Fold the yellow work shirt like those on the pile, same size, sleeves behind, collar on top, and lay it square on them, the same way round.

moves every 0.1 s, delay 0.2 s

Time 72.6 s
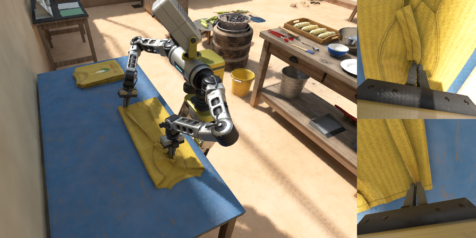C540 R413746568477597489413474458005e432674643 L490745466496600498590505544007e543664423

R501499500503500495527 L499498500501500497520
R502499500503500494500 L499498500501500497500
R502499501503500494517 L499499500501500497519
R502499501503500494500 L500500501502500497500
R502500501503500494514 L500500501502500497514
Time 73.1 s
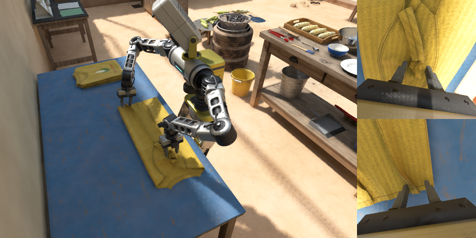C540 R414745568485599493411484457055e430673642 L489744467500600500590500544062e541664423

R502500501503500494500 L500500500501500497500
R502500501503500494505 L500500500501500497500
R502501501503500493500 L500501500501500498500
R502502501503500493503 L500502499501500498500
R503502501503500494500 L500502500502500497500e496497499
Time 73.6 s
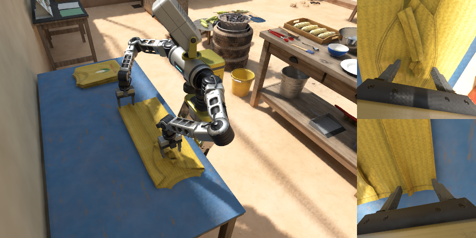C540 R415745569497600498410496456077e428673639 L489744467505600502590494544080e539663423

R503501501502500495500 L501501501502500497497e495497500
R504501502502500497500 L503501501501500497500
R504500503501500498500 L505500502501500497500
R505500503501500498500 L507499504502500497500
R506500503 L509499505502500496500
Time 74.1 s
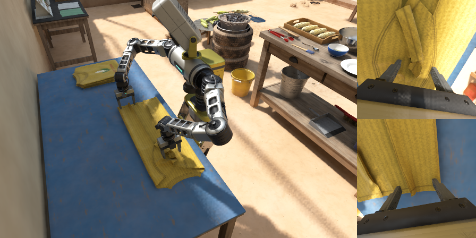C540 R417746570506600503410506456080e427674637 L490745467510599505589488543077e537663423

R508500503501500499500 L511499505502500496500
R508500504501500498500 L511499505502500496496
R508500504 L512499506502500496500
R508500504501500498500 L513500507502500497500
R508500504 L513499507501500497500
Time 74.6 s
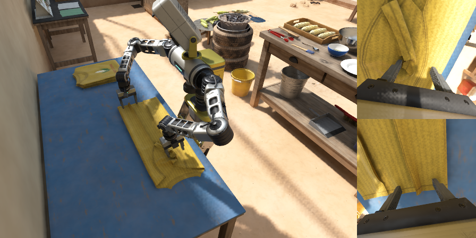C540 R420746571509600504411510456080e428674638 L495744470517598509588481543073e538663423

R508500504501500498500 L513499506501500496497
R508500504 L512499505502500496500
R508500504501500498500 L511500505502500496500
R508500504 L510499505502500496500
R508500504 L509499505502500496497
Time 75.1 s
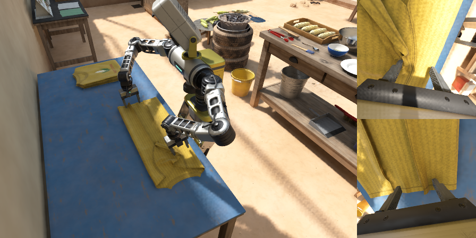C540 R425746574512599506411513457080e429673639 L502744473524597511587474542070e540664423

R508500504 L509499505502500496500
R508500504500500499500 L510500505502500496500
R507500504 L509500504502500496500
R508500504501500499500 L509499504502500496497
R508500504 L509499504502500496500
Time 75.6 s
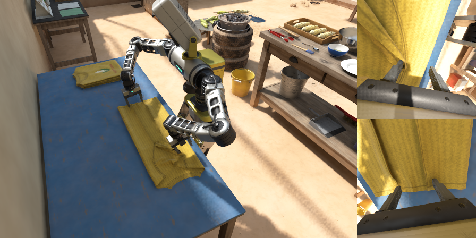C540 R429746576513599506411515457080e430673641 L507743475531594515585466541067e540664423

R508500504 L509500505502500496500
R508500504500500499500 L509500505502500496500
R508499504 L509499504502500496497
R509499504 L508499504502500496500e499498499
R508500504e501497502 L508499504502500496500e499498501
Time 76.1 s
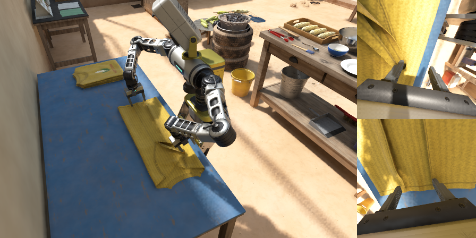C540 R433746578514599507411516457080e431673643 L512743478537591518582459540064e540665423

R506500503501500499500 L506499503e500499500
R504499502 L505500502501500498500
hold
hold
R500500500
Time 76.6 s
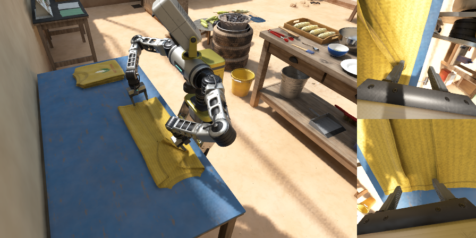C540 R437745579515599508411517457080e432672645 L515743479542588521580453538061e540664423

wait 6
R500498500 L500497501
R500497500 L500494501
R500494500 L499491501500500501500
R500492500 L498488501500501501500
R499491499 L497485501500501501500
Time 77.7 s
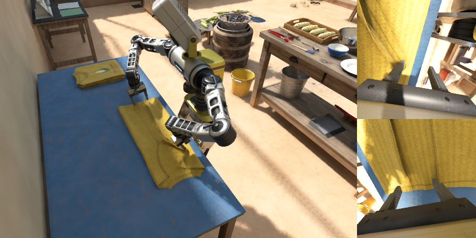C540 R437745579516598508411517457080e432672645 L515742480542588521580453539061e540664423

R499491499 L496485501500501501500
R499491499 L496487500500501501500
R498492499500499500500 L495490499500502502500
R498493499499497500500 L494494498500504503500
R498495499499493500497 L494497497501507503506
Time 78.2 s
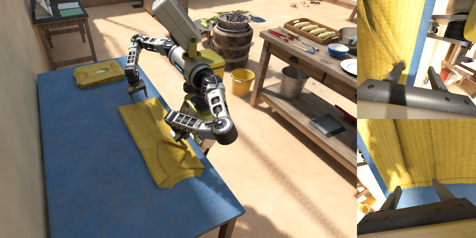C540 R436740579515599508411517457080e432670645 L514734480540589520581455537061e542662423

R496497499499489500500 L491499495501511505500
R494497498499485501497 L488501493502513507504
R493497498498484501500 L485501491502514507500
R493497497498484501500 L484501490502515507505
R491497497498484501500 L481501489502515507500
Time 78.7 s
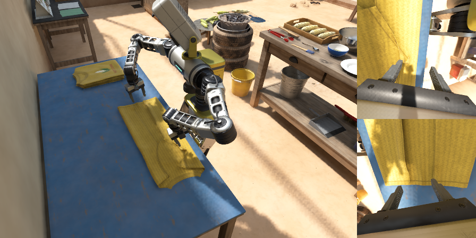C540 R434737578513599508421516440074e432670645 L508733477535593515591463521071e541661423

R490497496498483501496 L480500489502515507505
R490498496498484500500 L479500489501515507500e493495500
R489498496498484500497 L479500488501515507504e493495500
R488497496498484501500 L478501488502515507500e497497499
R488497495498484501500 L479501489502515508505e498499500
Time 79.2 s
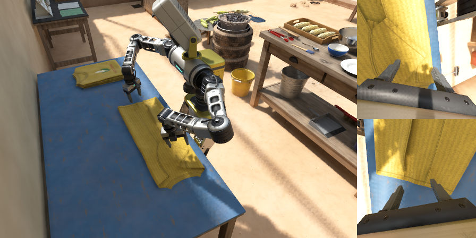C540 R430736577510599508440512421070e431669643 L499733472527596510596474495081e538660423

R488498495498484501500 L480500490502515508500e499499500
R487498495498484501496 L481500491502515507504e497497500
R487498495498484501500 L482502491501516506500e495500500
R488499495499484501497 L483504491500518505503e492499500
R488499495499484501500 L482505491499519504500e489501500
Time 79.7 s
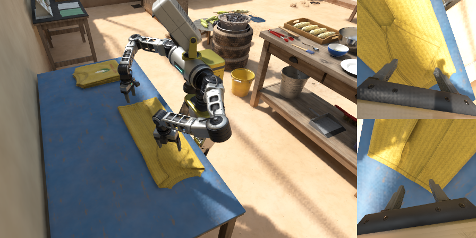C540 R422734574506600506469508405063e429669641 L487733466515599507593488465094e536659423

R488499495498483501500 L481506490499519504504e487501501
R489499495498483500500 L482509491500519504500e491501500
R490498496498484500496 L483510491500519505504
R491499496498484501500 L484511492499519505500
R491499496498484501497 L485511493499518505503
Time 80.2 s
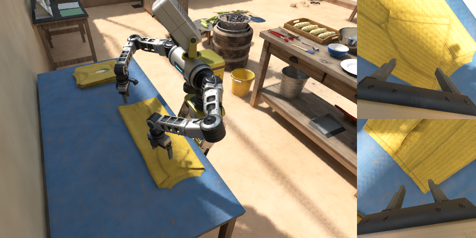C540 R416734572503600505497505400060e427669639 L478736461510599503578494437101e531659423

R492499497498484501500e499496499 L487511494500518504500
R494499497498484501500 L490510495500518504500
R495500498498484501500 L494510497500514504500
R497500498498485501497 L497509499500509502500
R498500500499489500500 L498508499500505501500
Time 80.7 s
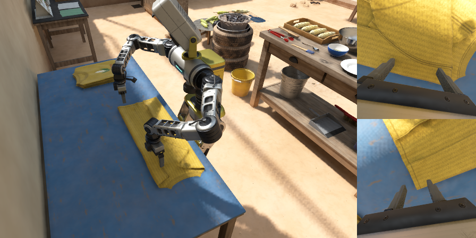C540 R412733570501600502530502405053e427668638 L470743458502600500549499413108e527661423

R499500500499493500500 L499508499
R500500500 L500508500
R501500500500499500500 L500507500
L500506500
L500504500
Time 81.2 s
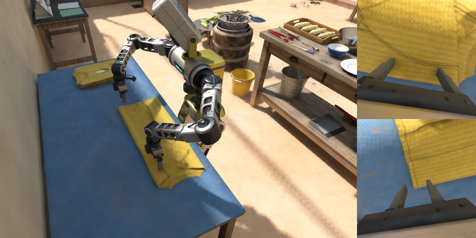C540 R411733569500600500544500410050e427668639 L470747457500600500544500410108e526663424

hold
hold
L498500499
L496500498
L495500498
L495500498
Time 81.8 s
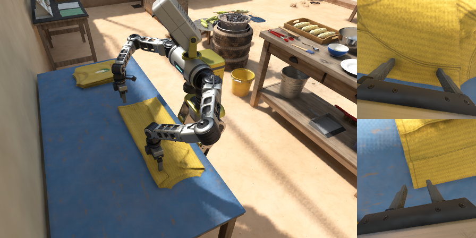C540 R411733569500600500544500410050e427668639 L469749457500600500544500410108e526663424

L495500497
L495500497
L494500497
L494500498
L495500498
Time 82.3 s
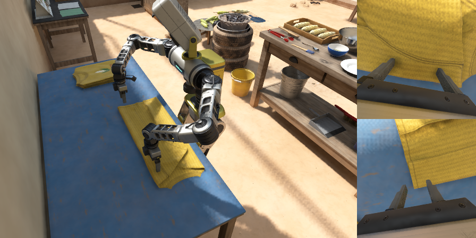C540 R411733569500600500544500410050e427668639 L467749456500600500544500410108e524663424

L495500497
L495500497
L496500498
hold
hold
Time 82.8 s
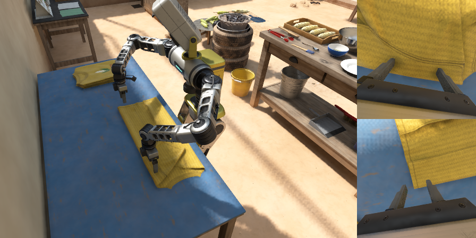C540 R411733569500600500544500410050e427668639 L464749455500600500544500410108e522663424

hold
L500496500
L500491500500500500493
L500485501
L500482503500500500493
L500482505500499500496
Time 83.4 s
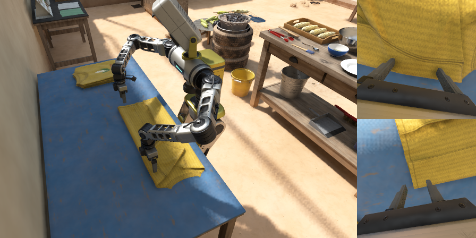C540 R411733569500600500544500410050e427668639 L463747454500600500544500410102e522663424

L500485506500498500492
L500488512500498500500
L500490520500497500488e491493502
L499492529500496500500
L498492537500496500490
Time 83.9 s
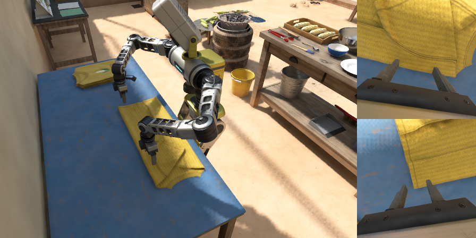C540 R411733569500600500544500410050e427668639 L463738458500600500546500411087e523660424

L498493545500496500500
L498494551500496500491
L497496555500496500500
L497497554500496500496e455500523
L498499545e462498522
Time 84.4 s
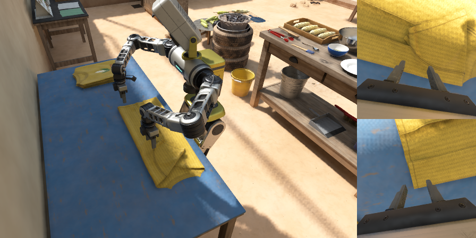C540 R411733569500600500544500410050e427668639 L463734479500600500552500415058e510658428

L499499532501498500500
L499500517
hold
L500500500
hold
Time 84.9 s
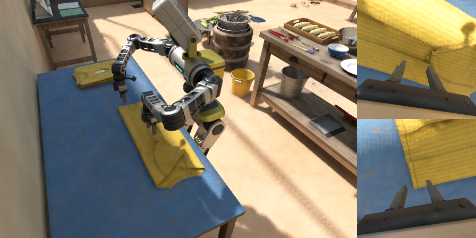C540 R411733569500600500544500410050e427668639 L462733499500600500556500417054e493658437

hold
R498500499 B499500500
R496500498 B497500500
R495499497 B494500500
R493499497 B491500500
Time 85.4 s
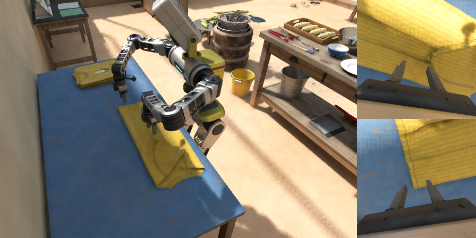C540 R411733569500600500544500410050e427668639 L462733499500600500556500417054e493658437

R491500496 B489500500
R489500495 B488500500
R488500494 B487500500
R487500494 B486500500
R487500494 B485500500
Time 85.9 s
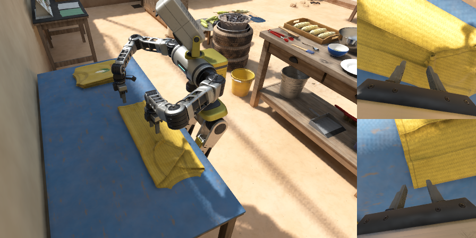C540 R411733569500600500544500410050e430668638 L466733501500600500556500417054e497658439

R487500494 B484500500
R487500493 B484500500
R487500493 B485500500
R487500494 B486500500
R488500495 B487500500
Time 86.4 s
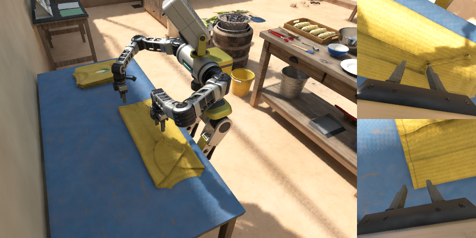C540 R411733569500600500544500410050e435668637 L474733505500600500556500417054e505658443

R490500495 B489500500
R492500496 B491500500
R494500497 B493500500
R496500498 B495500500
R498500499 B497500500
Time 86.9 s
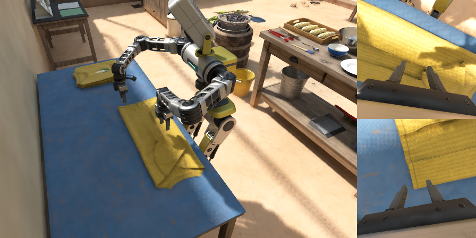C540 R412733569500600500544500410050e439669635 L479733508500600500556500417054e511658446

R497500498 B499500499
R497500497 L499500501 B500500497
R498500497 L499500501500501500500 B500500495
R500500496500499500500 L498500502 B500500492
R500500495 L498500503500501500500 B500500490
